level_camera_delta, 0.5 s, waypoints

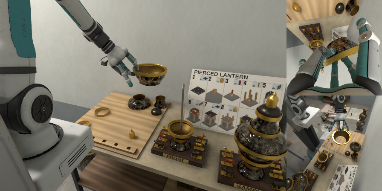R -58 334 831, 63 78 4, 76 -63 16, 2, tips 0 -4 144, 89 -29 145, 6 10 145, -5 10 145, -100 -32 140. Base. Camera 641, -2 48 88, 100 5 0

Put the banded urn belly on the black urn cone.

R618402359505561489512t500524481i500500500m487480483r514479481l500499500 B500500500
